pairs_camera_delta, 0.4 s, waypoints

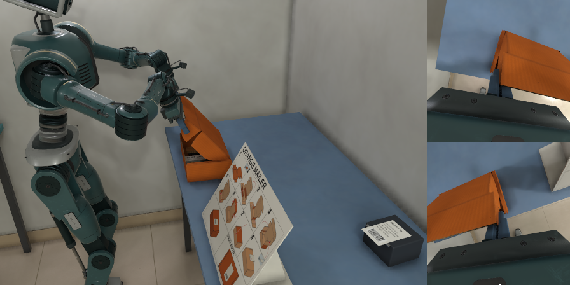R -102 -47 1464, 40 75 52, 7 54 -84, 2. L -139 -167 1691, 41 79 45, 23 40 -89, 2. Base. Camera 1649, -2 -88 -47

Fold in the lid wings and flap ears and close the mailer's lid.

R: position x=-32 y=+58 z=+24 rotation rx=+0.3 ry=+8.0 rz=-16.3 grip=-2 | L: position x=-34 y=+56 z=+24 rotation rx=+4.3 ry=+8.7 rz=-14.5 grip=-2 | base forward=+0 left=+0 turn_left=+0.0
